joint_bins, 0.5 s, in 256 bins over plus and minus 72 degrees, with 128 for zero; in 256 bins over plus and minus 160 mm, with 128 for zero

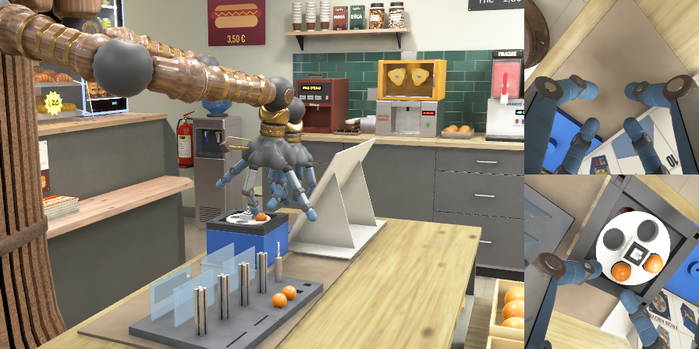R joints 31 76 -97 88 85 -83 -3, 689 -78 158, -13 7 -99, 48 88 0, 41, tips 0 -30 179, 145 0 158, 0 30 179, -144 0 159. L joints 51 77 -106 86 77 -74 -66, 721 332 87, 0 -1 -100, 27 96 -1, 54, tips 0 36 179, 37 0 179, 0 -37 179, -36 0 179. Torso joints 514. Base. Camera 890 -1460 493, -14 97 -18, 99 14 -1

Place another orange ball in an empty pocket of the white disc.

146 126 131 121 132 131 147 54 128 128 128 128 128 128 128 128 128 127 128 127 128 128 128 128 128 128 128 70 128 128 128 128 128 128 128 128 128 128 128 128 129 128 128 128
